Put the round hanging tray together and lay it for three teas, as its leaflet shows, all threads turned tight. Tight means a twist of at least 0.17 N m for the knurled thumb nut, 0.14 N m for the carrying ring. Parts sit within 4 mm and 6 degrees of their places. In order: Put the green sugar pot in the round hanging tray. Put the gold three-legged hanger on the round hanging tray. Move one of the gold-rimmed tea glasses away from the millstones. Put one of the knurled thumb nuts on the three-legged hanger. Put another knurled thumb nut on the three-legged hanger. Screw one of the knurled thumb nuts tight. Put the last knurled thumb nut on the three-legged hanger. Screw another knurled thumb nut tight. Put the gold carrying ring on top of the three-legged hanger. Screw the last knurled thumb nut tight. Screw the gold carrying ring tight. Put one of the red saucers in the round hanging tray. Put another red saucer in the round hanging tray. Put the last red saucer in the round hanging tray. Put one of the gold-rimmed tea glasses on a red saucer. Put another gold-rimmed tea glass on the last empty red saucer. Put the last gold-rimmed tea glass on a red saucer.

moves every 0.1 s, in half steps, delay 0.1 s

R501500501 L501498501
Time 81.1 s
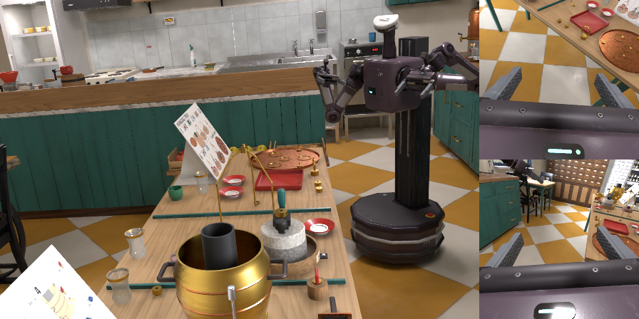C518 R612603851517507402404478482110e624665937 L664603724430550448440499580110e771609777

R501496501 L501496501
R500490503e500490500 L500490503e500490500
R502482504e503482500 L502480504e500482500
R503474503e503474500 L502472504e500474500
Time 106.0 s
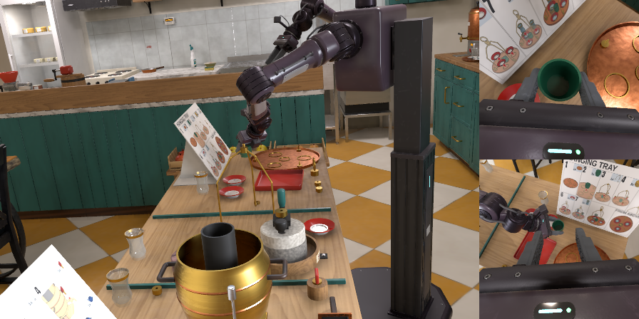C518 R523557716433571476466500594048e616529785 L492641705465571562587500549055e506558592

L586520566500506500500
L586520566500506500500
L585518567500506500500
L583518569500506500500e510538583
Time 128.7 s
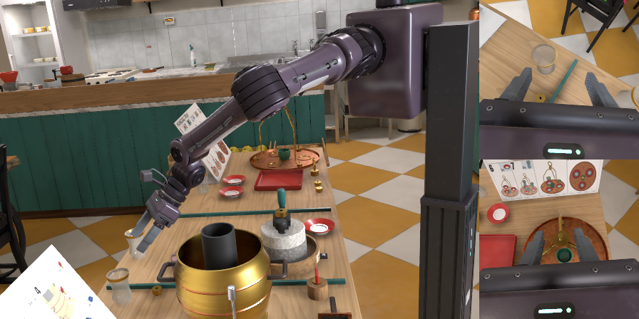C518 R532604743430571507510500599044e635543685 L422635505434571474463500593080e506542468

hold
R510490498 L503506494
R518482495 L504516484500498500500
R528472496 L506528476500496500500
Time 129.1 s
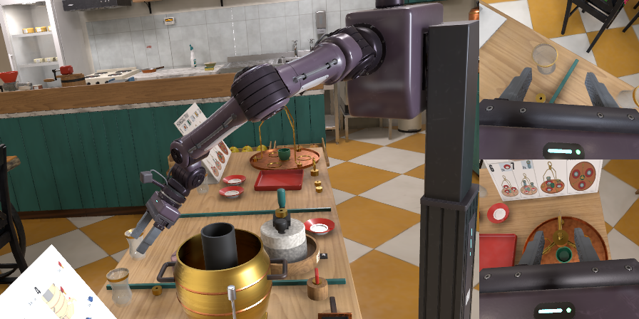C518 R533602743430571507510500599044e635542685 L422636504434571474463500593080e506543468

R537466493 L507536471500496500500
R543474483499504499500 L506534473500496500500
R546490471498510496500 L505526477
R545512454498512496500 L504514487
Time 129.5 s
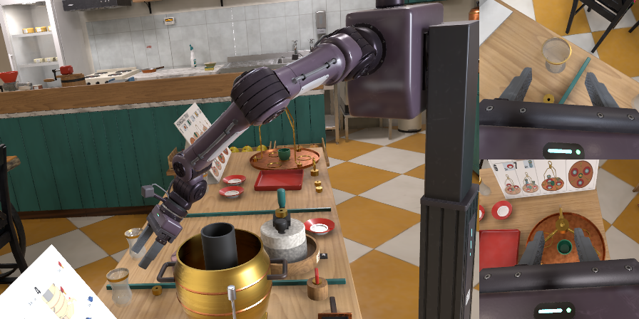C518 R541597741431571509513500599044e644540684 L423643499435571472460500592080e506544468

R540528439498512496500
R534540425500510494500
R526548415498506496500
R521552410498504496500
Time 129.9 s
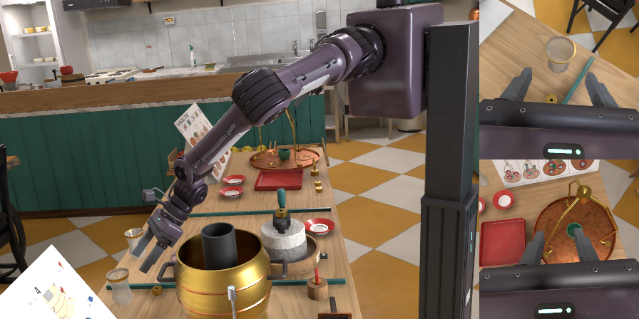C518 R549604726434574514521500598044e657538679 L423645498435571472460500592080e506545469

R518552407
R518552407499500499500
R516552409499502499500
R513552409499502499500 L501498499
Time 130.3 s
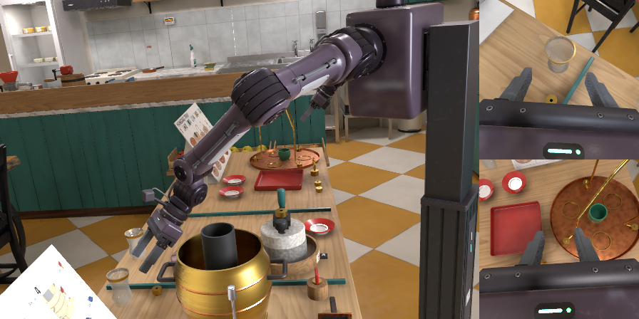C518 R552616706436576515523500597044e664537676 L423645498435571472460500592080e506545469

R515554407500502497500
R513552409500504497500
R513552409
R513554409499504499500
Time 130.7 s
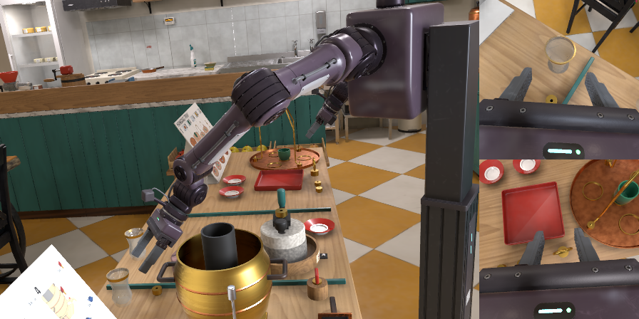C518 R555628686438577516525500597044e665538675 L423645498435571472460500592080e506545469

R513554409499506499500
R512552410499506499500
R512552410500506497500
R512552410501506499500e464548510
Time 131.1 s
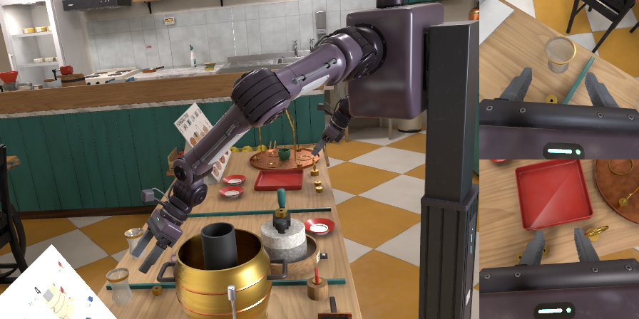C518 R557640666440578518530500596044e662544676 L423645498435571472460500592080e506545469

R514552412500506500500e461552507
R511542426499504499500
R509534443499504499500
R506520467
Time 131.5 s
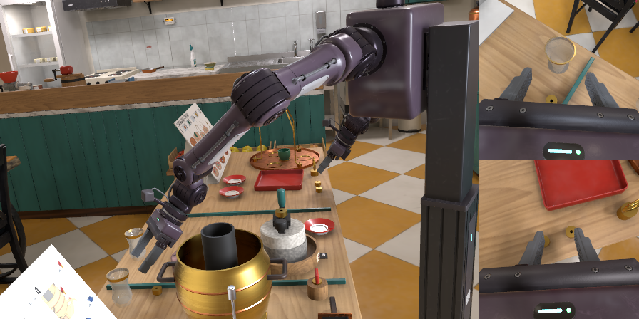C518 R559650649442579520533500594044e655554678 L423645498435571472460500592080e506545469

R504506487
hold
hold
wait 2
R503500503
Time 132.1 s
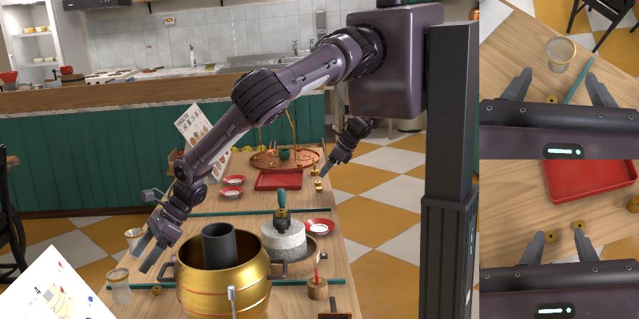C518 R559652646442579521534500594044e652558677 L423645498435571472460500592080e506545469

R502500504
hold
hold
R503500500 L490510493
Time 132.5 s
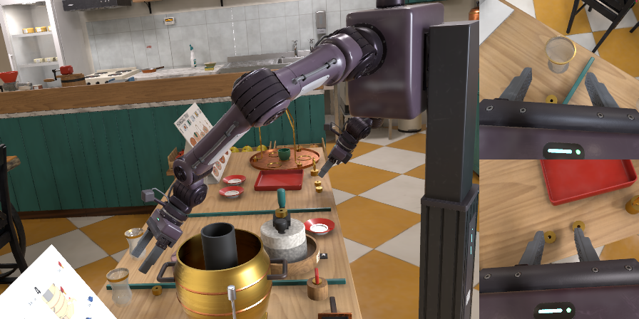C518 R559652646442579521534500594044e652558677 L423645498435571472460500592080e506545469

L474524487500498500500
L465538484
L460542482
L462540482
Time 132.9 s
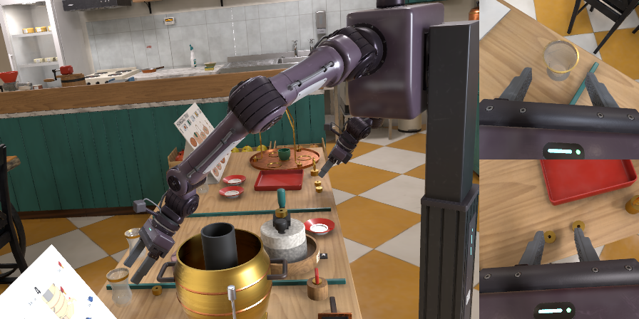C518 R559652646442579521534500594044e652558677 L417652495436571471459500591080e504549472

L470532486
L477526490
L483518492
L493508496
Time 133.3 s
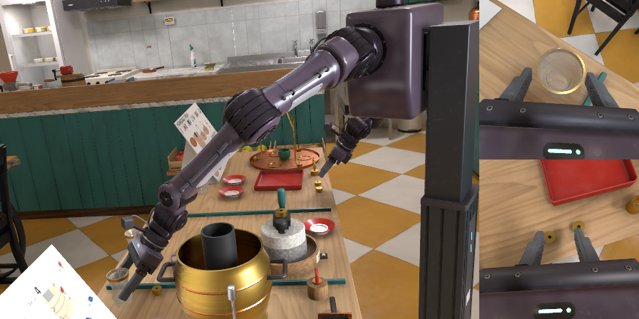C518 R559652646442579521534500594044e652558677 L410659492436571471459500591080e501555478

L500500497
hold
L503498500499500501460
hold
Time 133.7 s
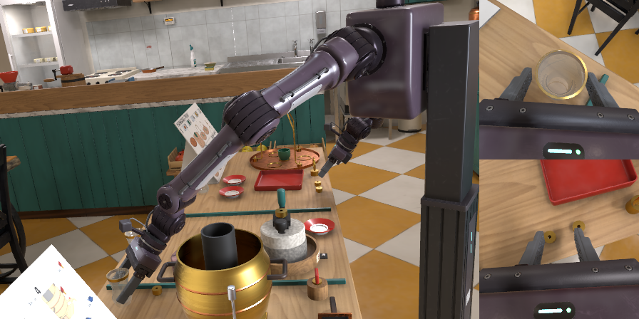C518 R559652646442579521534500594044e652558677 L409660491436571471459500591080e501557479

hold
hold
hold
L503496500
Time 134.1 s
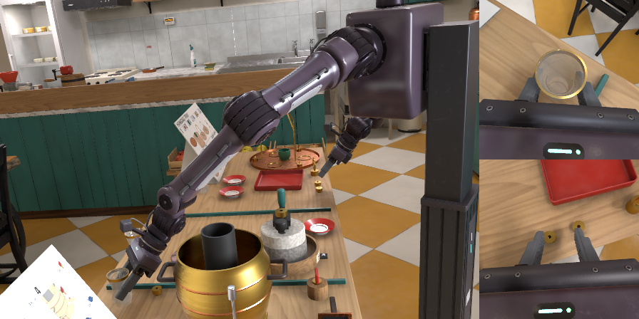C518 R559652646442579521534500594044e652558677 L409660491435570471459500591044e501557479

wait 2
L503496500501500501496
L503494500
L501486501
L503474503501502499500
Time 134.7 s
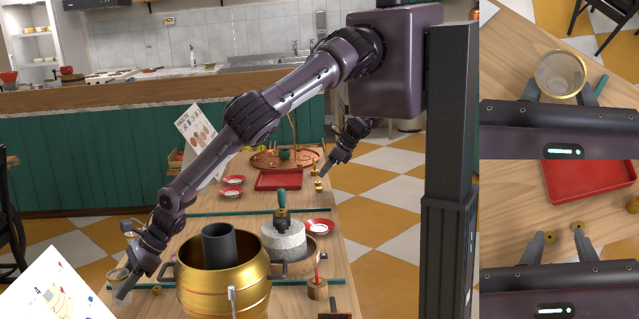C518 R559652646442579521534500594044e652558677 L409660491435570471459500591044e501557479

L506464508
L512458519500504500500
L523456543500510500500
L534456567500516500500
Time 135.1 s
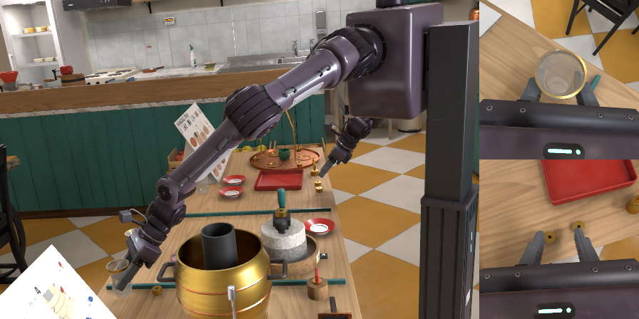C518 R559652646442579521534500594044e652558677 L410653493435571473461499592044e502552475

L540462583499518501500
L543470589499520501500
L543478592500524500500
L543484595500524500500e493498507
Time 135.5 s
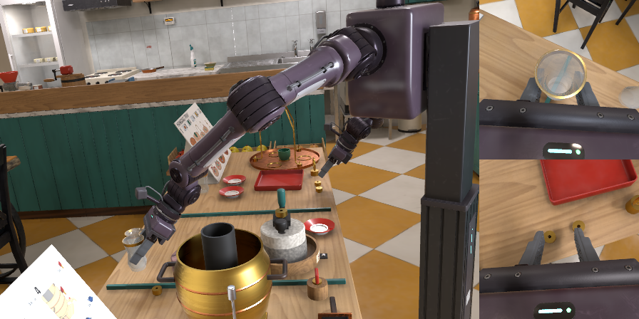C518 R559652646442579521534500594044e652558677 L418645510432571482474500597044e504548472

L543490597501524501500e489500512
L545492596500524500500
L546496594500524500500
L549500594500526500500
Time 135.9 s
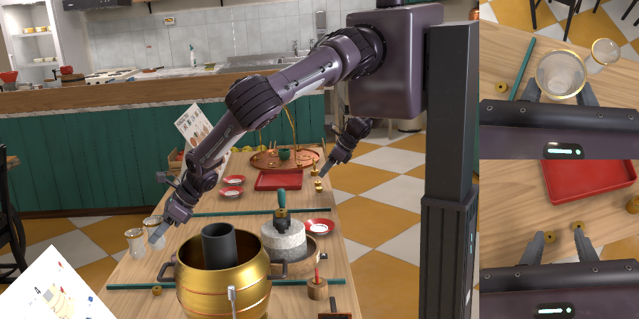C518 R559652646442579521534500594044e652558677 L427643531429571494492500600044e502548474

L553504593500526500500
L554506591503526500500
L557510588500526500500
L559514587500524500500
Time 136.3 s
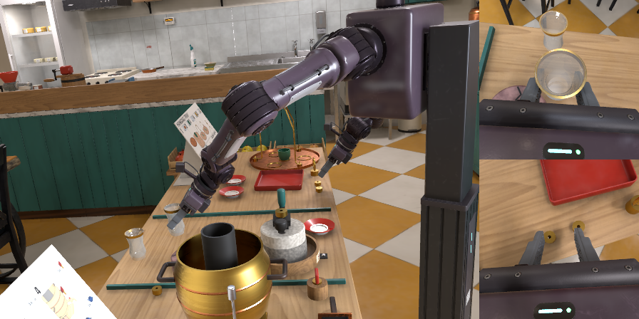C518 R559652646442579521534500594044e652558677 L438644552430571509512500599044e500552478

L558514584501524501500
L557516577501524501500
L546512562500520500500
L534510545500514500500
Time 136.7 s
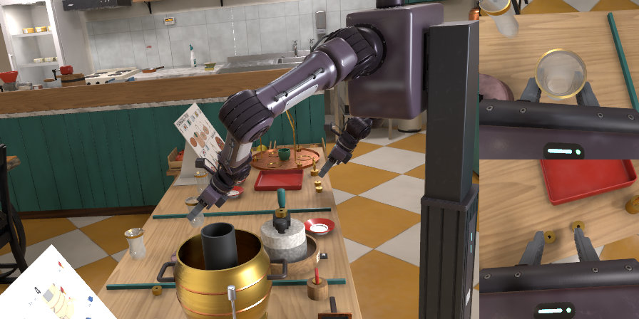C518 R559652646442579521534500594044e652558677 L451648571432570522530500595044e498558485

L519504523
Le495498509
hold
hold
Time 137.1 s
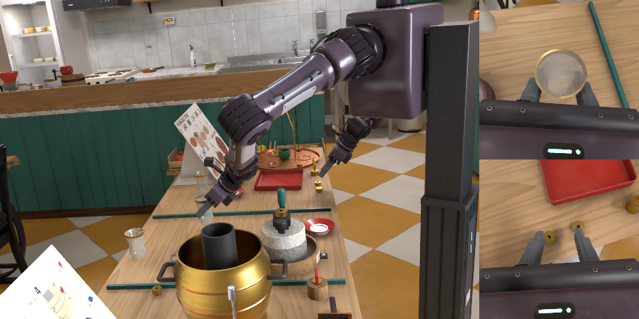C518 R559652646442579521534500594044e653558677 L455649577434571526536500593044e497559488

hold
hold
hold
L500498497
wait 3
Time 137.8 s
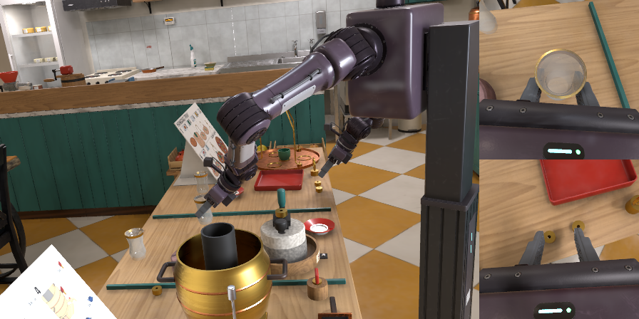C518 R559652646442579521534500594044e652558677 L455649576434571526536500593044e497559488

L503512500
L503526500
L504532501
L503530500
L503524500
